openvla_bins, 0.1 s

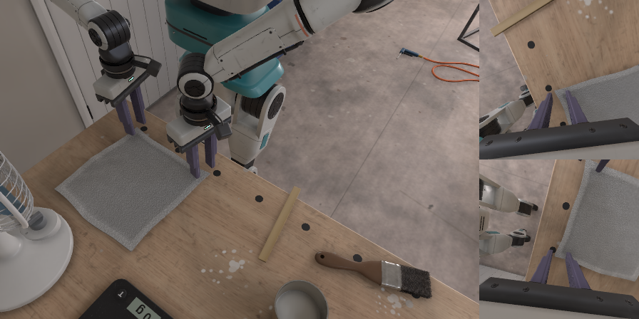R -263 -89 867, -5 62 78, -45 69 -57, 34. L -84 16 794, -5 62 78, -72 52 -45, 34. Camera 665, 5 -62 -78

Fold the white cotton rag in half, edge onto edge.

128 131 132 126 129 128 67 127 131 132 128 128 128 67
